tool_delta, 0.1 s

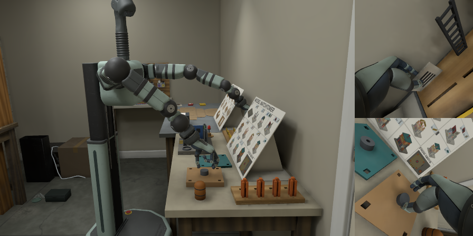R 97 410 978, 0 100 1, 100 0 -6, 44, tips 13 11 105, 20 67 106, 5 67 105, -8 33 56. L 425 388 1562, 0 100 1, -100 0 3, 8, tips 12 -25 105, 13 -53 105, 6 -37 62, -8 -34 55. Base. Camera 1267, -1 22 98, 100 4 0

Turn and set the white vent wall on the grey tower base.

R500500500500500500501t500500500i500500500m500501500r500500500 L500499510500500500499t500500500i500499500m500500500r500500500 B500500500
